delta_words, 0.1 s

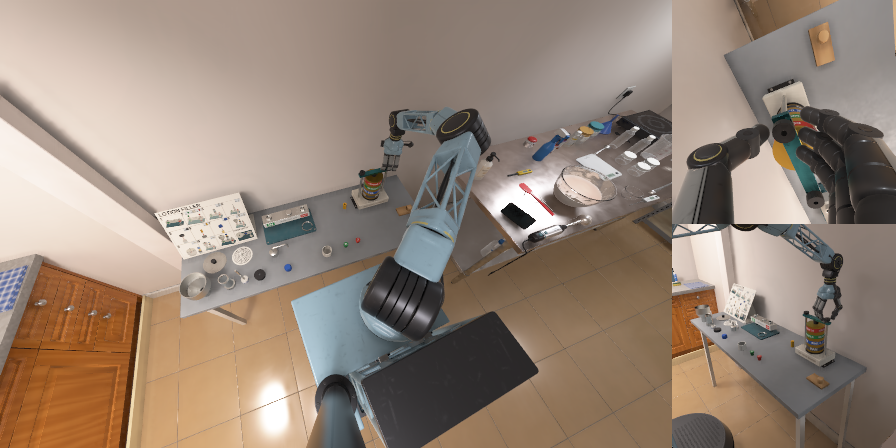R 299 914 966, 0 100 0, -10 0 -99, 39, tips 0 -32 176, 30 29 178, 0 30 178, -30 29 178. Camera 1202, 0 85 52, 100 0 0

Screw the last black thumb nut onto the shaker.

R right 0 close 6t500504500i500497500m500496500r500497500
